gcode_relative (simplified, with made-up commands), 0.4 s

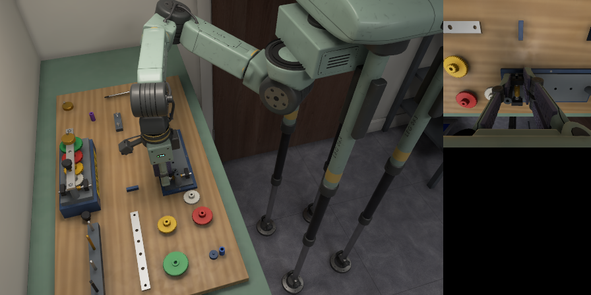R 582 78 59, 0 0 -100, -5 -100 0, 23. Base. Camera 634 658 791, -22 -63 -74, -95 33 1

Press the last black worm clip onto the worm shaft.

G91 G1 X0.0 Y-0.1 Z5.9 A0.0 B0.0 C0.0 S38.5
